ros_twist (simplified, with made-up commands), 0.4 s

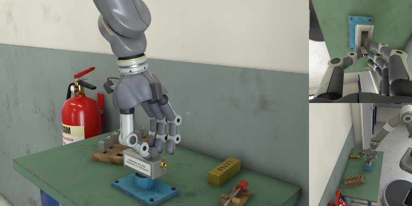R 476 179 114, 17 -1 -98, 90 40 16, 14, tips 0 -8 174, 30 34 178, 0 29 179, -30 34 178. Camera 244 -449 377, 35 91 -23, 93 -37 0

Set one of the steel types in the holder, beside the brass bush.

twist: {linear: {x: -0.001, y: 0.000, z: -0.002}, angular: {x: 0.00, y: 0.00, z: 0.00}}
gripper: {position: 0.017}
thumb: {thumb_x: 0.000, thumb_y: -0.018, thumb_z: 0.008}
index: {index_x: 0.000, index_y: 0.000, index_z: 0.000}
middle: {middle_x: 0.000, middle_y: 0.019, middle_z: 0.003}
ring: {ring_x: 0.000, ring_y: 0.000, ring_z: 0.000}
